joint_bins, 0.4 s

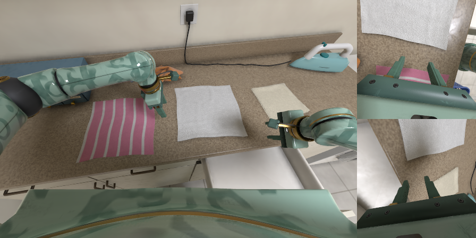R joints 3 82 -29 136 60 -70 -15, 349 -343 992, 44 3 -90, 90 7 44, 41. L joints 72 28 -84 96 102 -89 4, 449 61 994, 1 -24 -97, -100 -3 0, 59. Torso joints 440. Base. Head 0 58. Camera 104 0 1462, 53 0 -85, 0 -100 0

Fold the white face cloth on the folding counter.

208 50 102 65 198 28 117 101 133 96 118 91 127 117 136 121 128 128 128 128 128 128
